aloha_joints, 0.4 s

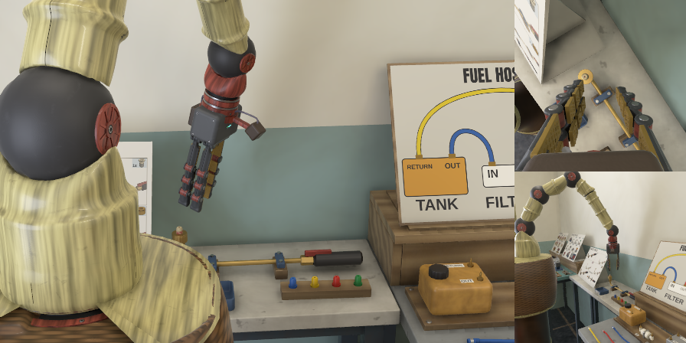R joints 18 30 24 95 30 31 -106, 608 -112 171, 12 23 -97, 89 -46 -1, 45. Torso joints 408. Camera -774 -201 748, 93 -1 -36, -2 -100 -1
[0.316, 0.529, 0.423, 1.656, 0.519, 0.549, -1.852, 0.34, 0.408]

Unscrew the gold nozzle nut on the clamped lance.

[0.259, 0.512, 0.472, 1.687, 0.594, 0.483, -1.882, 0.32, 0.408]
